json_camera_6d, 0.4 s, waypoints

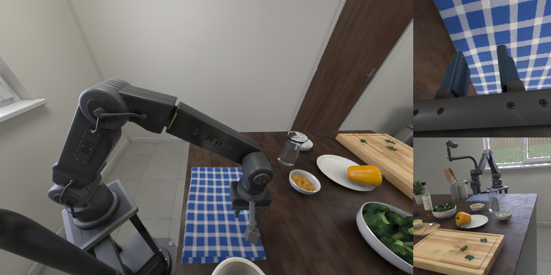R 114 220 419, 0 81 59, -100 -1 1, 38. Camera 492, 0 -81 -59
{"arm": {"position": [0.114, 0.220, 0.419], "rotation": [-0.015, 0.591, -0.807, -1.000, -0.012, 0.010], "gripper": 0.038}}

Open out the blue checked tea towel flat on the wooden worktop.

{"arm": {"position": [0.128, 0.258, 0.377], "rotation": [0.252, 0.574, -0.779, -0.968, 0.145, -0.206], "gripper": 0.038}}
